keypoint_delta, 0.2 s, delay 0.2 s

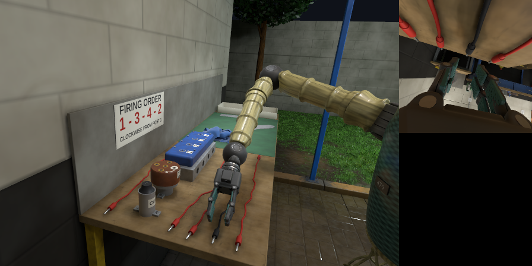R 82 451 619, -26 52 -81, 95 0 -31, 40. Camera 520, 2 31 95, 100 -5 0

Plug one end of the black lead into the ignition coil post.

R499507499507500499494500503
